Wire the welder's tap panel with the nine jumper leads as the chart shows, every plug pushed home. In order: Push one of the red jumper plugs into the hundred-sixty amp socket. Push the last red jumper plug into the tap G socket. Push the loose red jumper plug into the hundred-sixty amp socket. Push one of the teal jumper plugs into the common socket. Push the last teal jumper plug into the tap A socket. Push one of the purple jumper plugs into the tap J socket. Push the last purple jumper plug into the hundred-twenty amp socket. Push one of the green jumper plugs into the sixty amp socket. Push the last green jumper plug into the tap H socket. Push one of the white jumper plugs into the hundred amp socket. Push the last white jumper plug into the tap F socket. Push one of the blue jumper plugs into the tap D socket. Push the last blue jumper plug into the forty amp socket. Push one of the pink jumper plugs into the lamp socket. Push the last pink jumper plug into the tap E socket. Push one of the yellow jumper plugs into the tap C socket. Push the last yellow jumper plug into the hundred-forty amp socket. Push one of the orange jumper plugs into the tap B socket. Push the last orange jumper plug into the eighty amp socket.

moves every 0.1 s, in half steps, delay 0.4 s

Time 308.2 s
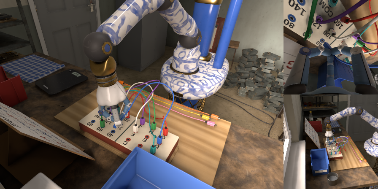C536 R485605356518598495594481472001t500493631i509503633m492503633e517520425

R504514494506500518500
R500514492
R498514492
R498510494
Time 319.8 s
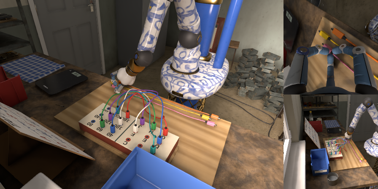C536 R473626439450580533567560457010t500486632i513505632m490505633e530501440

hold
R496502500
R496498500
R496490500
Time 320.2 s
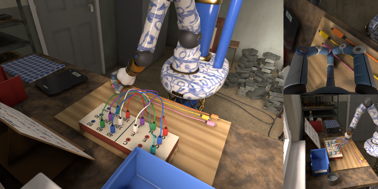C536 R473626440450580533567560457008t500487631i513505632m491504632e530501440

R498482500m504498498
R500476500t500502500i494498497m505497497
R500476500i495499498m505498497
R500484502t500503499i494498497m506497496
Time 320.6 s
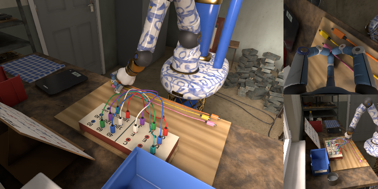C536 R472625440449580533567560457006t500489630i511505631m492504632e531501441

Ri494498497m507497496
Rt500502499i493498496
Rt500501500i494498497m506498497
R500498500t500502499i493498496m508498495
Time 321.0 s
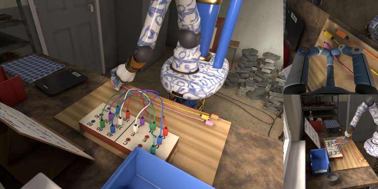C536 R472620440449580533567560457003t500491630i510504631m492503632e533498444

R500490500
R500478498
R500460496498500498500t500502499
R500444490496498494500
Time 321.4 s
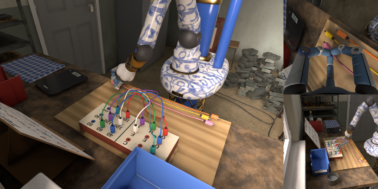C536 R472620440449580533567561457002t500492630i510504632m492503632e533498444

R502424476494496488500
R502410460492494482500t500503498i492497495m509497494
R502402442488492478500t500504498i491497494m510496493
R502404426486492474500i490496494m511496493
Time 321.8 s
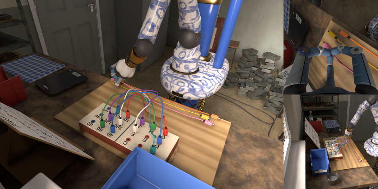C536 R472612438450581531568559457002t500492630i510504632m492503632e538494451

R504420408486490470500
R504444392484488468500i490496493
R504468380484488468500t500505497i489496493m511495492
R504490378484490470500
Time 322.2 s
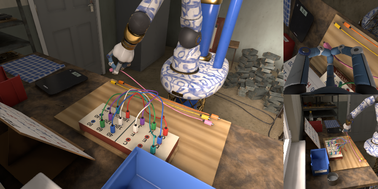C536 R473591426462590522579544456002t500492630i510504632m492503632e545489460

R504524384482490466500
R504554400480492462500
R500574438480496462500
R498582476484498468500
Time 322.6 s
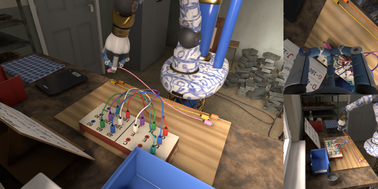C536 R476584398486599508590516461001t500492631i509503633m492503633e537493453

R498570496488500476500
R498552500490500484500
R498530500494500492500
R500512502498500496500t500503499i492497495m509497495
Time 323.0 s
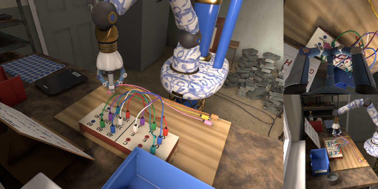C536 R477597387509600498592490463001t500493631i509503633m492503633e521504445

R500504500
R500502500m509497494
Rm509496494
hold
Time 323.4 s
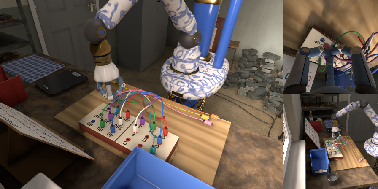C536 R477604386517598493591481464001t500492631i509503633m492503633e516507445

hold
R500506500504502512500
R502514500508502524500
R504516496508500518500t500504497i491497494m510496493
R500514492t500505497i490496493m511496492
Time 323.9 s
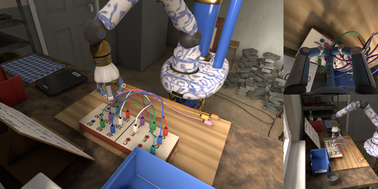C536 R477605386518598493591481464001t500493631i509503633m492503633e516508445

R498512492t500504498i491497495m509496494
R498510494i491497494
R496504498500500502500m510496493
R490500502502500504500
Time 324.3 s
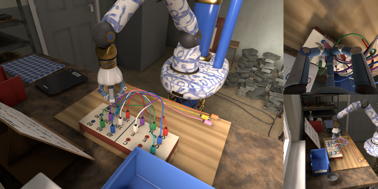C536 R477608386506600497593493463001t500493631i509503633m492503633e519506442

R486498506502500504500t500505497i490496493m511495492
R486498508502500504500t500505496i489495492m512494491
R484498510502500504500t500506496i488495492m513494491
R482500510502500504500
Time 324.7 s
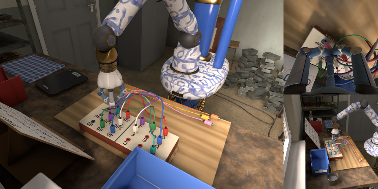C536 R476609385505600498593494463001t500493631i509504633m492503634e519507441

R482502510502500504500
R486504508502500504500
R490508506
R494512504502500502500
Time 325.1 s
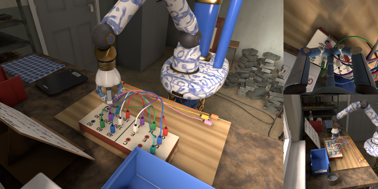C536 R473608386502600499593497463001t500494632i509504633m492503633e519507442

R496516502
R500520502
R500524502
R498524502
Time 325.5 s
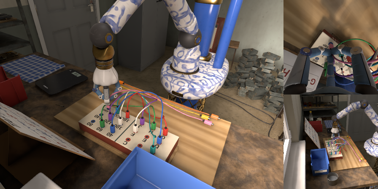C536 R471608388500600499593500463001t500493632i510503633m492503633e519507442

R500522502
R500524502
hold
hold
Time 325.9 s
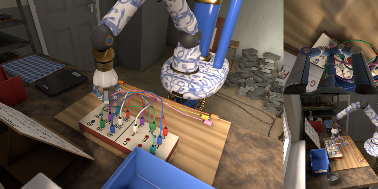C536 R471609388499600500593500463001t500493631i510504633m492503633e518507441

hold
R500510502t500505497i489495493m511494492
R500500502t500499499i495499496m504498496
R500498502t500493501i502503499m497503499
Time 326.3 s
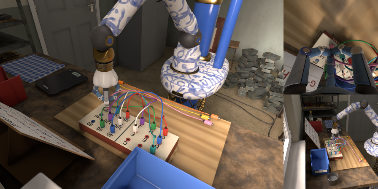C536 R471610388499600500593500463002t500493631i510504632m492504633e518507441

R500496502t500491502i505505500m494505500
R500492500t500491502m493506500
R500486500t500496501m495504501
R498472500m498501500
R494454502
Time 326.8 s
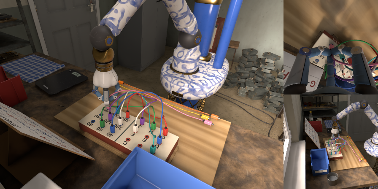C536 R471609388500600500593500463005t500490631i510505631m491504632e519507442

R480432510
R474420518500502500500
R524428510500510498500
R586444498500514498500
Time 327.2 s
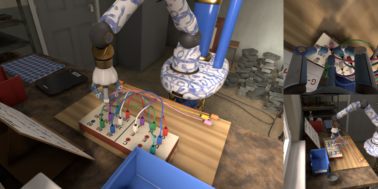C536 R470604388500600500593500463017t500484633i515508633m486509632e520505443

R620458490500516500500
R626472488500518500500
R628482488502518498500
R632490488502518498500
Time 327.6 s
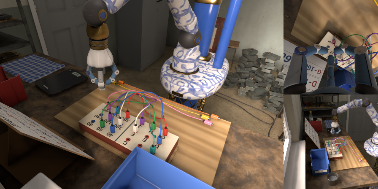C536 R472589390500600500591500458017t500484633i515509633m486508632e528499448

R632500488500518498500
R632508488500518498500
R630518486500518498500
R628528486502516498500
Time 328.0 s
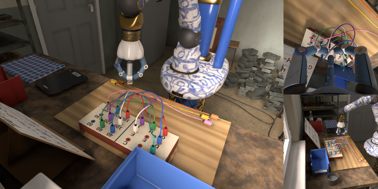C536 R500583388499600500585501447017t500484633i515509633m486508632e543491454

R624542488500516498500
R622552488500516498500
R618560490500516498500
R608566490500514498500
